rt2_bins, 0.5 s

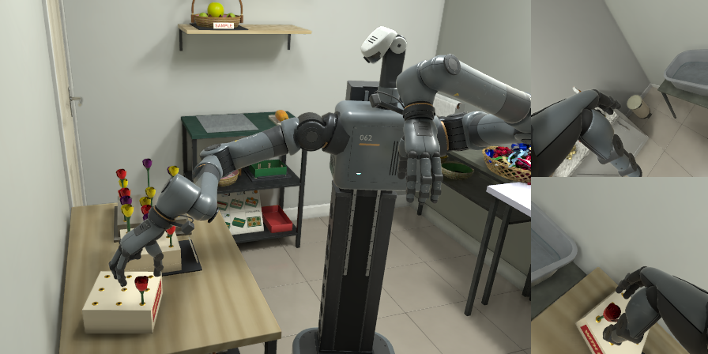R 495 -642 159, -5 -2 -100, 41 -91 -1, 63, tips 17 6 124, 27 86 125, 6 86 125, -13 40 67. L 526 -53 430, 0 0 -100, -100 0 0, 96, tips 17 13 122, 29 -106 123, 6 -107 125, -18 -107 121. Base. Camera 1461 -362 828, -92 1 -39, -1 100 4

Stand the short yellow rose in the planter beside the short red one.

0 104 121 196 128 128 128 87 128 128 128 128 128 128 128 128 128 128 128 128 128 128 128 128 128 128 0 128 128 128 128 128 128 128 128 128 128 128 128 128 128 128
